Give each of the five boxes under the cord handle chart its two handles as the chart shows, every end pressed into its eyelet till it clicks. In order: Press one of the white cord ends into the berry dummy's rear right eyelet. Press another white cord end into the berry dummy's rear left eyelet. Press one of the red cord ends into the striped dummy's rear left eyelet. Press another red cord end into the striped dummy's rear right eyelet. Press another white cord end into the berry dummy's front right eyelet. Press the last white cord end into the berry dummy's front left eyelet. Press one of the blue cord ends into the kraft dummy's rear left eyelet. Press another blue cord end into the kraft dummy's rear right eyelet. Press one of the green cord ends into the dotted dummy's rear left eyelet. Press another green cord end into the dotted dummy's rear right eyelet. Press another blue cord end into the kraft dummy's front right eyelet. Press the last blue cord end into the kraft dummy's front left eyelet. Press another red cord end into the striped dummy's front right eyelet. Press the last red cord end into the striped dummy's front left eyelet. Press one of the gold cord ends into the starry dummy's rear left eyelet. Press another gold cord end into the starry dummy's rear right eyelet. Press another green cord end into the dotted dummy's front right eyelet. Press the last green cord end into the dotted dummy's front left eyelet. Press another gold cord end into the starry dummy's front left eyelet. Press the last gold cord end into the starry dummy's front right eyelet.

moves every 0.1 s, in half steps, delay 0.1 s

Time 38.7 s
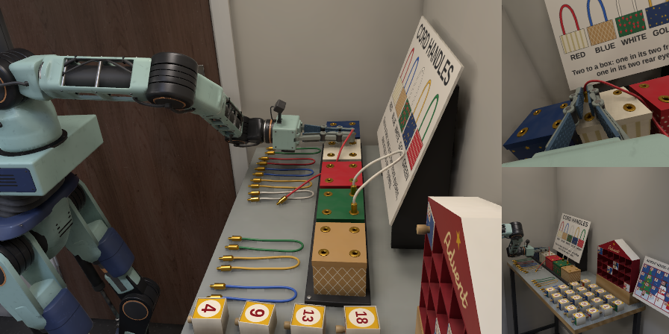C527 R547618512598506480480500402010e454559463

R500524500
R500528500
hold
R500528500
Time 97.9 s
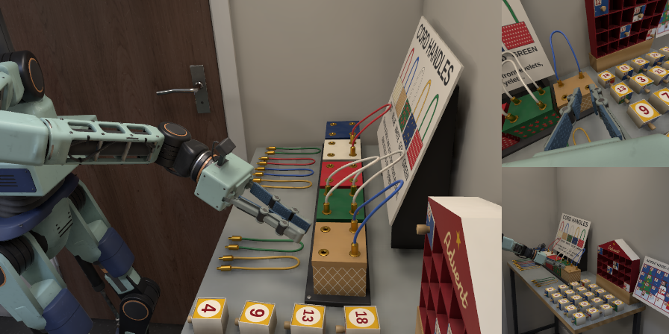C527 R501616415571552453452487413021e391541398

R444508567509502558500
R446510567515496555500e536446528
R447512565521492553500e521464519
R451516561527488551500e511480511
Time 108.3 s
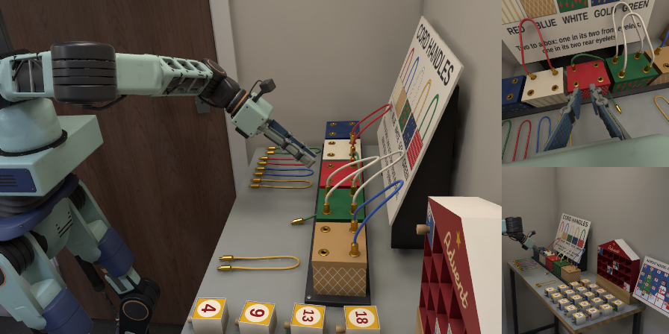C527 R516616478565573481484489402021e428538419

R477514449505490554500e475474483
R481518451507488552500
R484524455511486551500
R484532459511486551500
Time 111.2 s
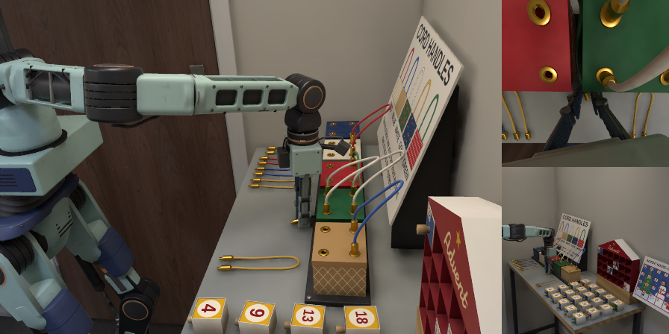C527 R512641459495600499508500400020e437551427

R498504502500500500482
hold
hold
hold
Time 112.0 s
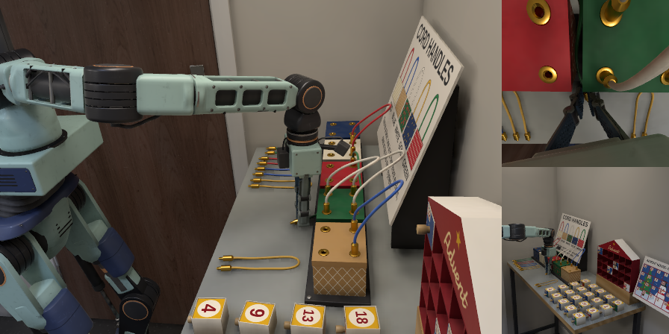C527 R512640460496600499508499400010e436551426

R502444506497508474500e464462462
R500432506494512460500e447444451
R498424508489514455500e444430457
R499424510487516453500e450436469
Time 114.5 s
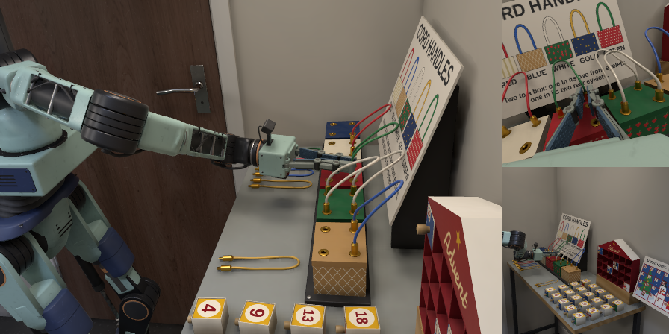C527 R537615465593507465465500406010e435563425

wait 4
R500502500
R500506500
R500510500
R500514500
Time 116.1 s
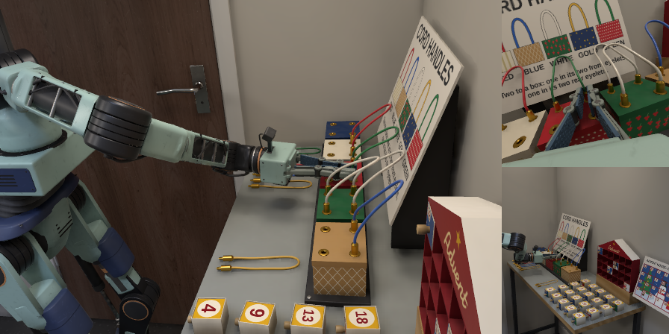C527 R537619465593506465465500406010e435566426

R500522500
R500524500
R500526500
hold
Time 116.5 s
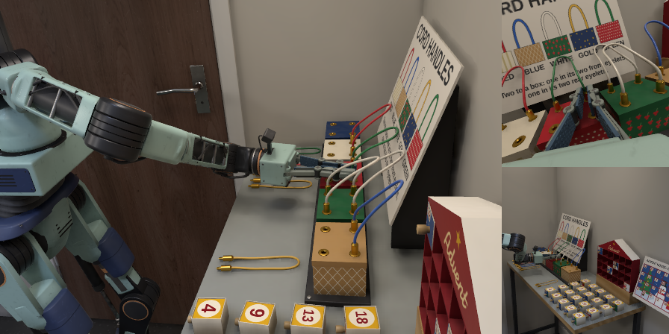C527 R537619465594504465465500406010e435567427

hold
hold
R498514500
R498506500
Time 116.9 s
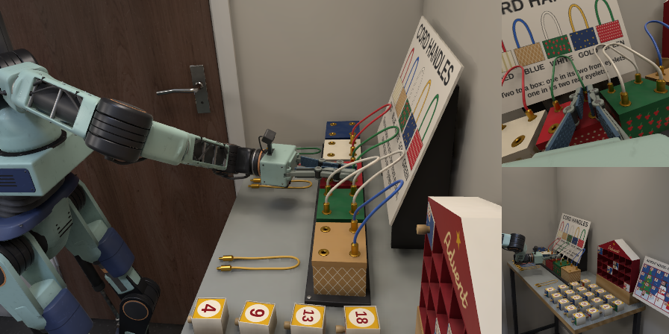C527 R538619465594504465465500406010e435567427

R498500500
R498496500
hold
hold
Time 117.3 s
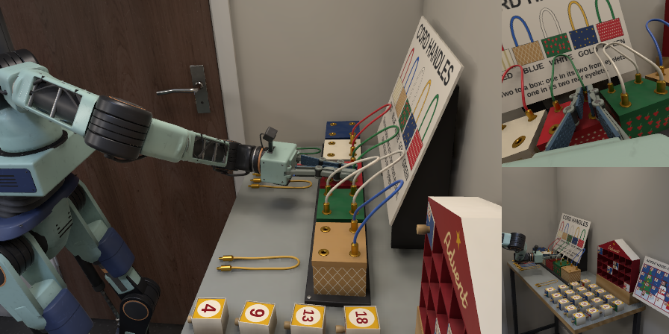C527 R538619465593508465465499406010e435566426

R496498500
R496502500500500498510
hold
hold
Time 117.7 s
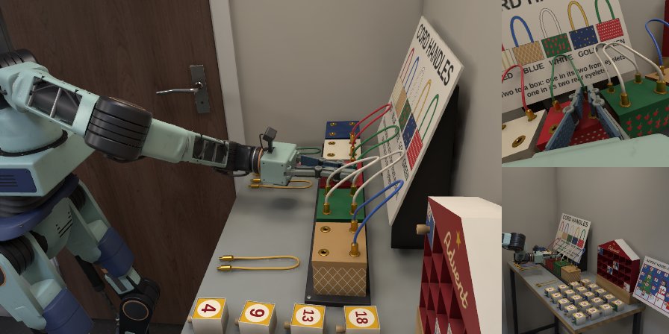C527 R537620465593507465465499406020e435566426

hold
hold
hold
R484496505502500502500
R465492512504498508500
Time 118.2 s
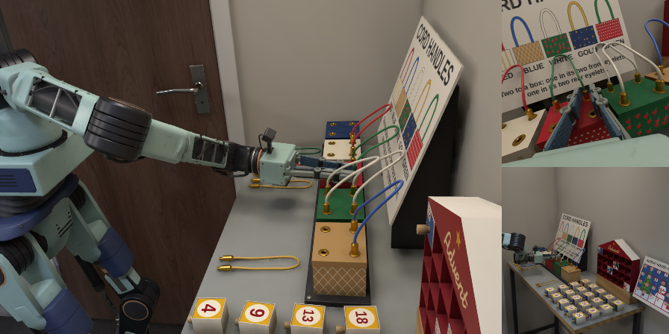C527 R536619465593508465465500406020e435566426

R445484519509498522500
R431480524512496537500
R426480534515494545500
R424484544515492549500
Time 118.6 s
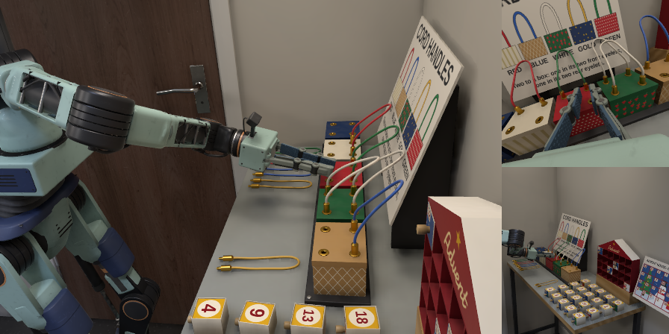C527 R522616471590532470468500405020e429555419

R433494556515492551500
R441500565515492551500
R450506573515494551500
R454508577515492553500
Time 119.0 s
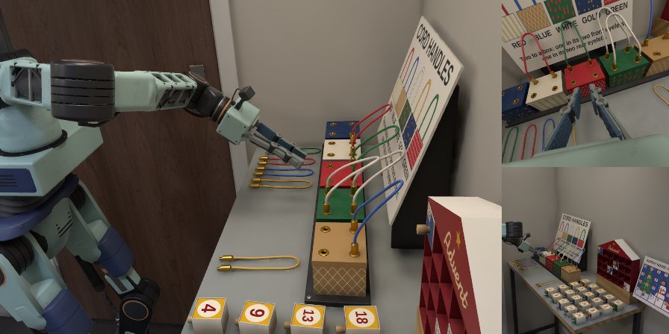C527 R509615484573566480473500404020e429545419

R456510577513492553500
R454512577513492553500
R456516577511492551500e536502542
R458520574511492551500e541520548
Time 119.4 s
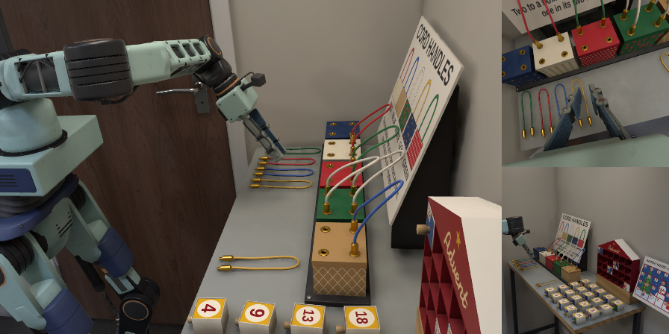C527 R499618500543590490478499402020e436541427

R460530572511494553500
R462534566511494551500
R469534556508494544500
R474530545506494536500
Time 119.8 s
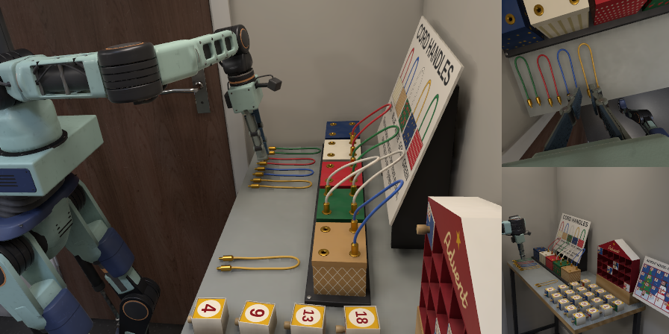C527 R491625515508600498483500401020e444548439

R482522531505496524500
R489516521503498516500
R493510510503500510500
R496506506
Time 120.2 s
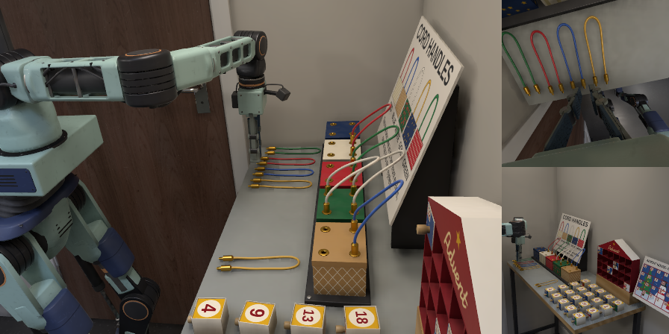C527 R489629520493600501485500401020e448552445

R500502502500500502500
hold
hold
R500500500
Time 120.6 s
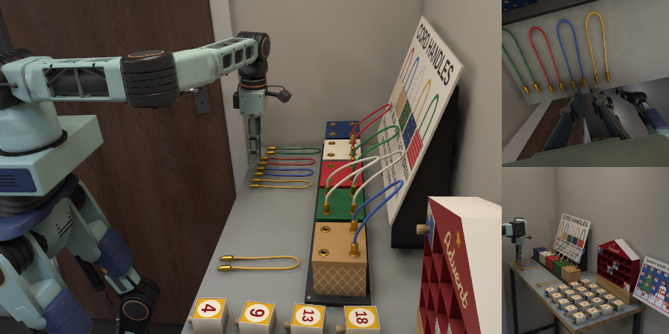C527 R488629520492600501485500401020e448552445

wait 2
R506510498500502498500e500514498
R512522497502504498500
R516536495502506500500
R516542495500508500500
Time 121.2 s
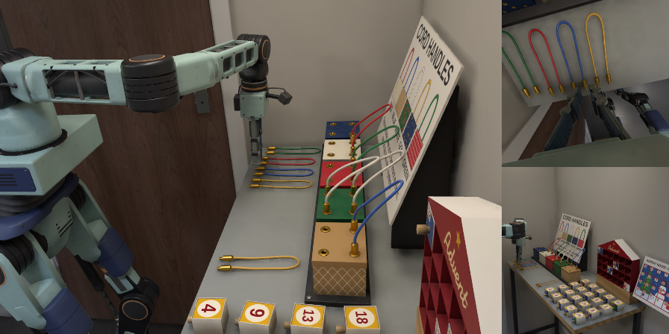C527 R490632520493600502483500401020e448555445

R510540499500506500500
R504534500500504498500
R502524500
R500514500
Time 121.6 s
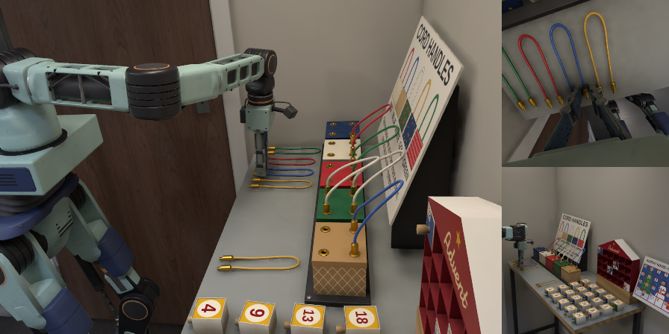C527 R492640519493600502479500402020e448558446

R498508500
R498504500
hold
R498504500500500502480
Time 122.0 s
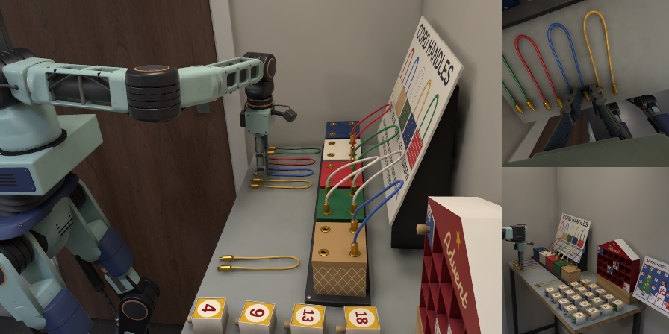C527 R492641519494600502479500402020e448558446

hold
hold
hold
R500502502
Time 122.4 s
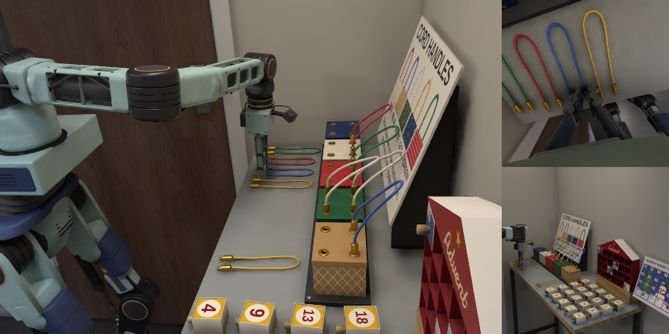C527 R492641519494600501479500402011e448559446

hold
hold
hold
R502486496500500498500
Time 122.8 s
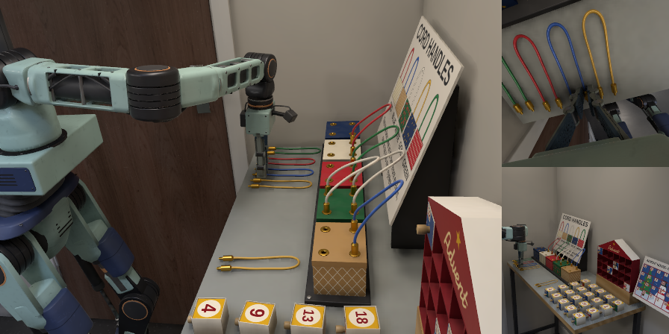C527 R492641519493600501479500402010e448559446

R501464488498500494500e497480484
R503436478491500484500e493460482
R504416470483500477500
R504404462478500473500
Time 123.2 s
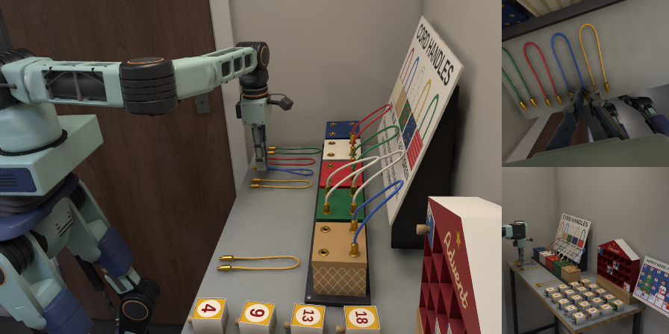C527 R493629515504600495479496402010e446550442

R501408452476502473500e483420487
R498418434474504471500e475428479
R494436418475504473500e466438468
R489456402476504471500e455444454
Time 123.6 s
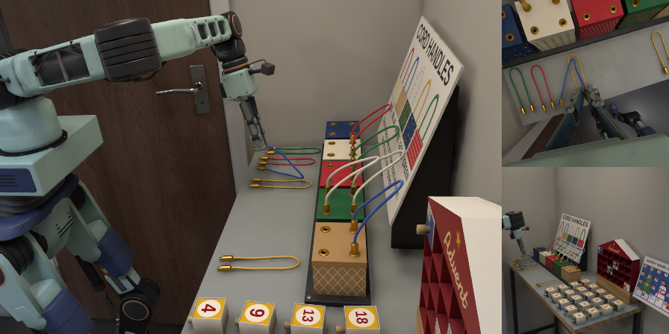C527 R492611501525594477475484405010e441534437

R486476395478506471500e451458449
R484490395482506471500e447470447
R484494393482506471500e443476443
R482496393486506471500e437482441
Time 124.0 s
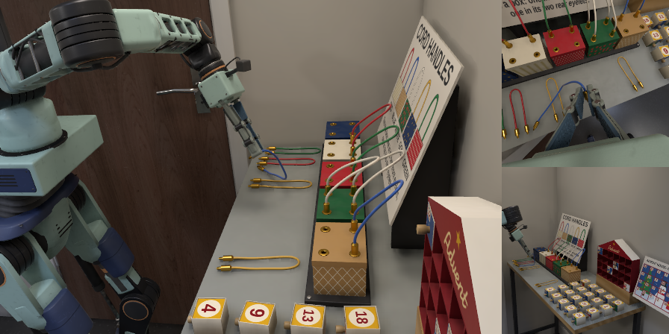C527 R489608478544582464467477408010e429526424

R484494395488504469500e429486440
R484494393492502468500e416492436
R484494393494500468500e404498433
R482496395496498468500e390504434
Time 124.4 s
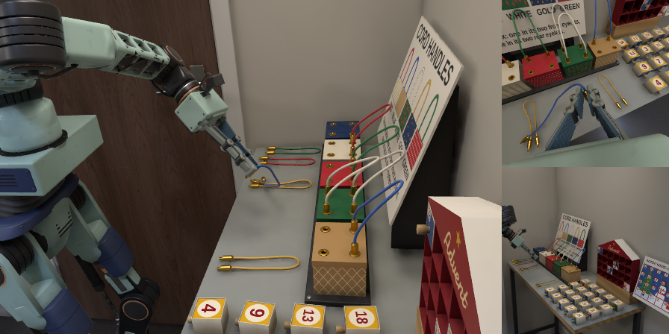C527 R485606455561567458460480410010e410524410

R484496395496494468500e374512435
R488494396498492468500e365518443
R496494396500490466500
R514494397502488466500
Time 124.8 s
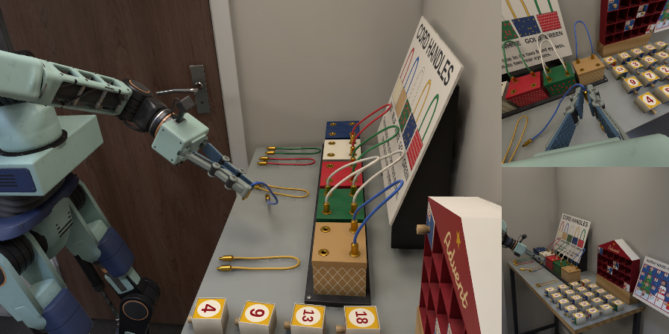C527 R482606432578550461461488408010e381528398

R537494406500486466500
R564496416498484466500
R582500431498482464500
R593502443498482466500
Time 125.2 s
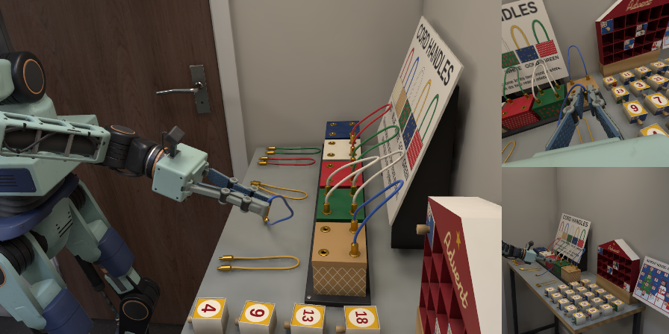C527 R494605414591529471471497404010e364544394

R593506449498484466500
R574518464496488472500
R553534475497492478500
R527536488499496486500
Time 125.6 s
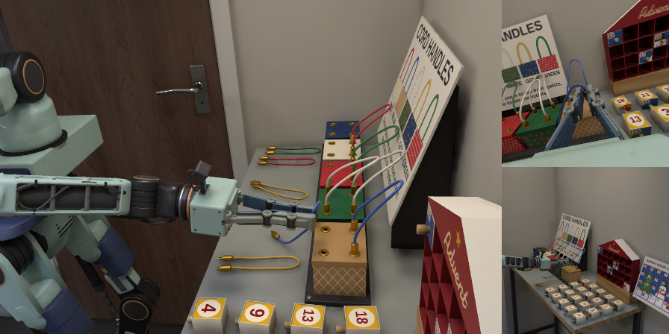C527 R510609406598509480480499402010e364570394

R512532495500500494500
R504520500
R502510500
R502504500
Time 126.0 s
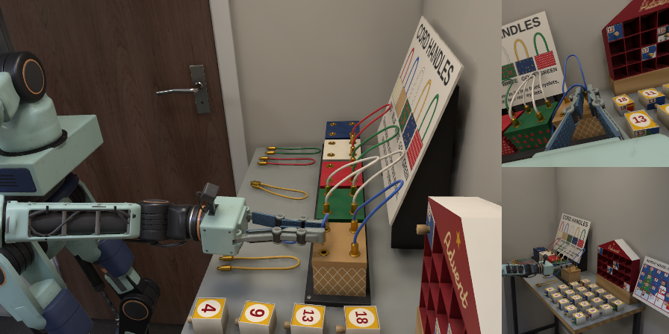C527 R511614405598507480480500402010e364578396

R502502500
hold
hold
hold
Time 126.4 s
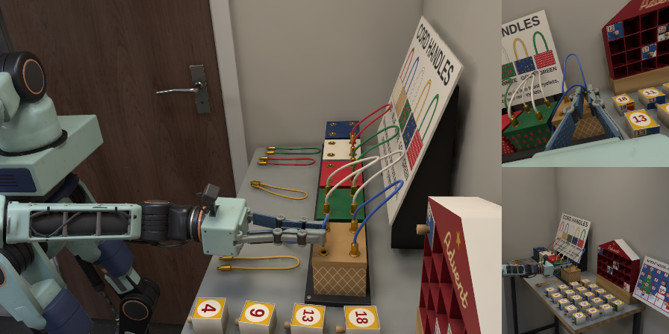C527 R511615405598507480480500402010e365578396

hold
hold
R500504500
R502508502
R502514502
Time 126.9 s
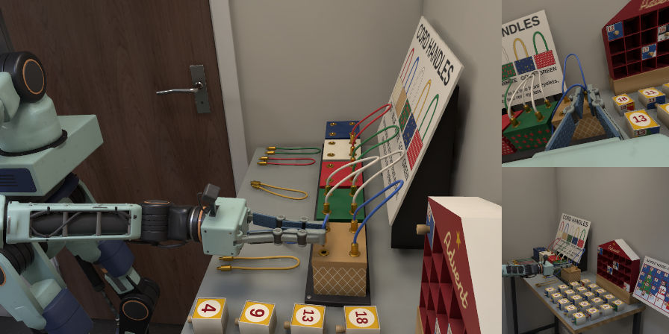C527 R511615405598507480480500402010e365578396

R500518500e504508502
R500520500e506502500
R500518500e508498500
R500518500e510496499
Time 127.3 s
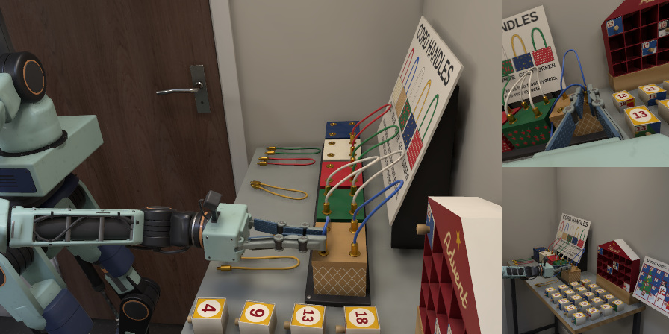C527 R512619405598506480480500402010e366580397

R502518500e512496499
R500516500e508498500
R502520500
R502522500
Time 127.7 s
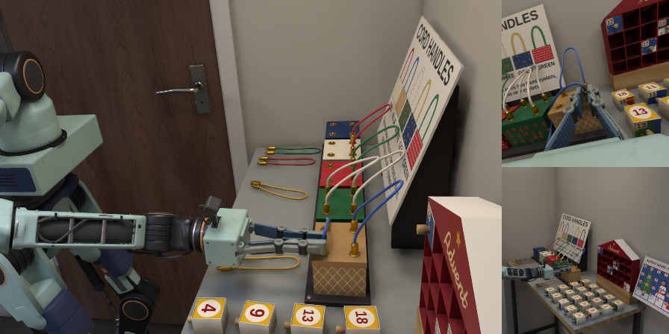C527 R511620405598505480480499402010e367580397

hold
R502520500
hold
hold
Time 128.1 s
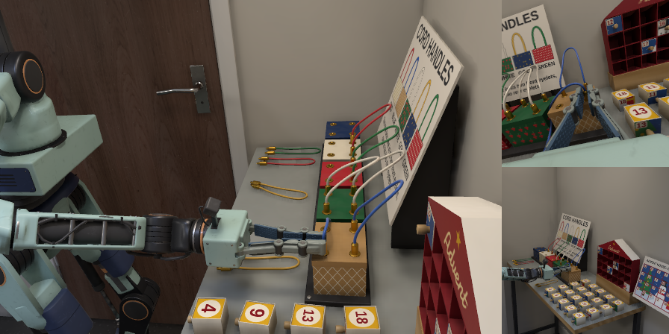C527 R511620405598504480480499402010e367580397

R502512500
R502504500
R502500500
R502496500
R500494500
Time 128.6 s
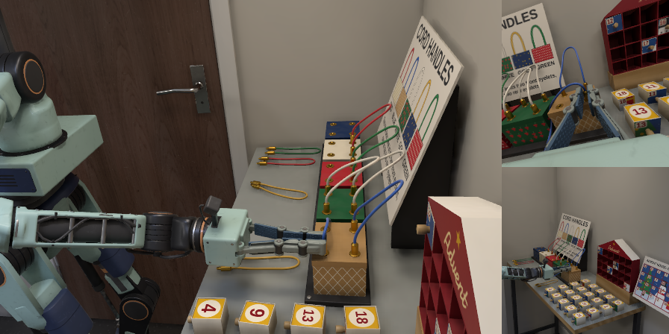C527 R511620405598506480480499402010e367578396

hold
hold
R500500500
R500502500500500498510
